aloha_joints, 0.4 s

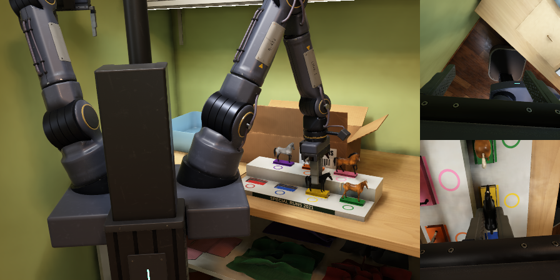R joints 38 15 -33 130 -8 17 66, 154 -468 67, -4 -5 -100, -80 60 0, 18. L joints -12 19 1 50 -22 113 5, 457 264 504, 0 0 -100, 0 -100 0, 110. Torso joints 565. Base. Camera -997 -123 565, 95 -3 -30, -4 -100 -4
[-0.215, 0.339, 0.009, 0.878, -0.376, 1.979, 0.082, 1.00, 0.664, 0.253, -0.570, 2.271, -0.143, 0.300, 1.153, 0.16, 0.565, 0.000, 0.000, 0.000]

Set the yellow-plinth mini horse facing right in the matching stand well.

[-0.215, 0.341, 0.009, 0.876, -0.376, 1.979, 0.082, 1.00, 0.834, 0.259, -0.439, 2.243, -0.014, 0.326, 0.983, 0.11, 0.565, 0.000, 0.000, 0.000]
